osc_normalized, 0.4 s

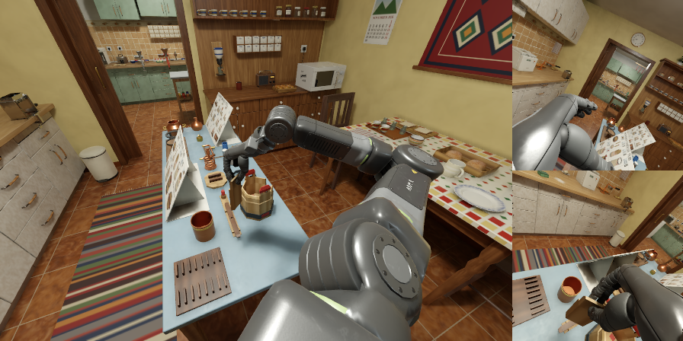R 348 -394 322, 4 14 -99, 99 11 6, 3, tips 15 37 124, 23 55 126, 6 55 125, -10 43 56, -22 42 51. L 497 12 527, 22 -93 -28, -96 -14 -26, 96, tips 15 12 123, 21 -106 124, 4 -106 125, -13 -107 122, -28 -104 102. Base. Head -55 37. Camera 41 -73 688, 46 -65 -60, -81 -58 0

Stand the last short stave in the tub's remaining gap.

[0.012, -0.286, 0.002, -0.003, 0.003, -0.454, 0.99, 0.000, 0.000, 0.000, 0.000, 0.000, 0.000, 0.000, 0.000, 0.000, 0.000, 0.000, 0.000, 0.000, 0.000, 0.000, -0.002, -0.001, 0.001, 0.000, 0.000, 0.000, -1.00, 0.000, 0.000, 0.000, 0.000, 0.000, 0.000, 0.000, 0.000, 0.000, 0.000, 0.000, 0.000, 0.000, 0.000, 0.000, 0.000, 0.000, 0.000, 0.000, 0.000]
